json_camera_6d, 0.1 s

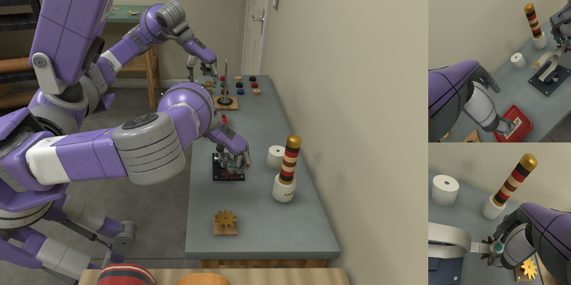R 49 65 822, -2 80 60, 93 24 -29, 29, tips 15 25 125, 24 68 125, 6 69 125, -10 40 64. L -36 -196 964, -2 81 59, -97 -16 18, 38, tips 15 -10 125, 15 -83 125, 6 -43 75, -10 -40 66. Base. Camera 629, 2 -81 -59
{"right": {"position": [0.049, 0.065, 0.822], "rotation": [0.376, -0.544, 0.750, 0.926, 0.242, -0.289], "gripper": 0.029, "thumb": [0.015, 0.025, 0.125], "index": [0.024, 0.068, 0.125], "middle": [0.006, 0.069, 0.125], "ring": [-0.010, 0.040, 0.064]}, "left": {"position": [-0.036, -0.196, 0.964], "rotation": [-0.237, 0.567, -0.789, -0.971, -0.156, 0.180], "gripper": 0.038, "thumb": [0.015, -0.010, 0.125], "index": [0.015, -0.083, 0.125], "middle": [0.006, -0.043, 0.075], "ring": [-0.010, -0.040, 0.066]}, "base": [0.000, 0.000, 0.000]}

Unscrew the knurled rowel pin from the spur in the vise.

{"right": {"position": [0.049, 0.065, 0.822], "rotation": [0.767, -0.366, 0.528, 0.642, 0.461, -0.613], "gripper": 0.029, "thumb": [0.015, 0.025, 0.125], "index": [0.024, 0.068, 0.125], "middle": [0.006, 0.069, 0.125], "ring": [-0.010, 0.041, 0.065]}, "left": {"position": [-0.036, -0.196, 0.964], "rotation": [-0.237, 0.567, -0.789, -0.971, -0.155, 0.181], "gripper": 0.038, "thumb": [0.015, -0.010, 0.125], "index": [0.015, -0.083, 0.125], "middle": [0.006, -0.044, 0.074], "ring": [-0.010, -0.040, 0.065]}, "base": [0.000, 0.000, 0.000]}
